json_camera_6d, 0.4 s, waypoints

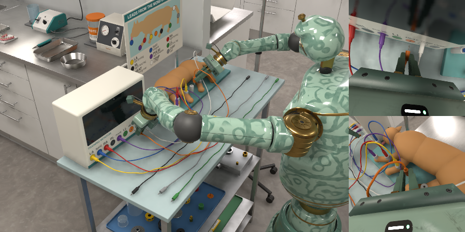R 102 -175 1811, -78 61 15, -29 -55 78, 10. L -136 58 1546, -34 57 75, 60 -48 64, 10. Base. Camera 1003, -2 -81 -58
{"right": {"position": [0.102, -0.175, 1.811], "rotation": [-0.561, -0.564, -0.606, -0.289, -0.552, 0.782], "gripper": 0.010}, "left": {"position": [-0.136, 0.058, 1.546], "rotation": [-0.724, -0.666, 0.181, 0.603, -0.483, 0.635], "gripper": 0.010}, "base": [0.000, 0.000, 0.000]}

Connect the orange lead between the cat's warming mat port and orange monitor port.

{"right": {"position": [0.090, -0.169, 1.813], "rotation": [-0.559, -0.565, -0.607, -0.286, -0.555, 0.781], "gripper": 0.001}, "left": {"position": [-0.147, 0.057, 1.555], "rotation": [-0.723, -0.667, 0.179, 0.603, -0.482, 0.636], "gripper": 0.000}, "base": [0.000, 0.000, 0.000]}
